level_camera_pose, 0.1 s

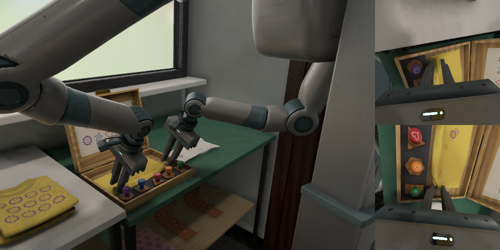R -64 469 928, -38 91 20, -68 -41 61, 22. L -210 470 759, -32 91 28, -68 -42 60, 22. Base. Camera 502, 1 33 94, 100 -3 0
R484617482462591520432459561022 L448618440468591528432458560022 B500500500

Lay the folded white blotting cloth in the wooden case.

R485615482464592519431461561022 L448616440470592526431460561022
